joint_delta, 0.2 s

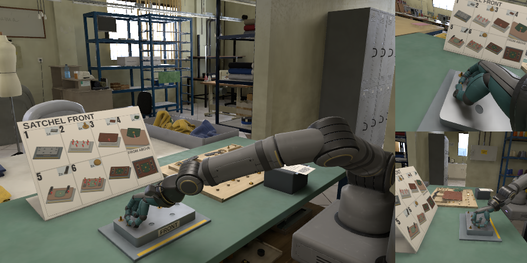R joints -92 59 -56 80 32 16 67, 456 502 37, 16 54 -82, 98 -18 7, 0, tips 15 32 90, 16 46 91, 5 37 56. Torso joints 497. Base. Camera -163 855 450, 70 -68 -24, -70 -72 -1

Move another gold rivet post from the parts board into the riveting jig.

R503507500492501502503501t500501500i500499499m500500500 B500500500
